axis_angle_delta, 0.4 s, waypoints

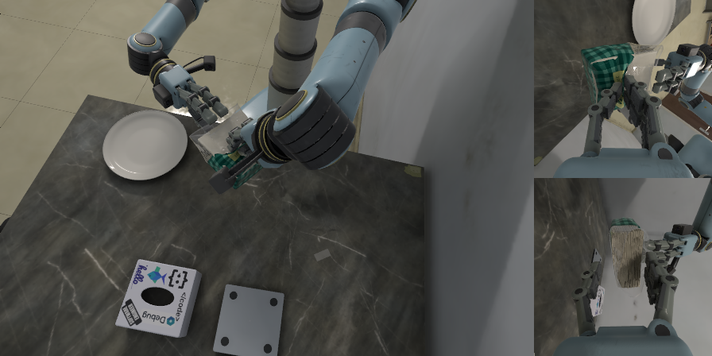R 521 -89 915, 55 83 -9, 0 10 99, 64. L 571 -25 950, -32 -45 -83, -48 -68 55, 2. Camera 833 59 1400, -43 -5 -90, -22 97 5

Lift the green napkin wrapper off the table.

right position: 1.8 2.6 -0.2; rotation: -0.47 0.78 -0.41 0.1
left position: 0.0 0.0 0.0; rotation: -0.73 0.56 0.39 0.1; gripper: 0.2
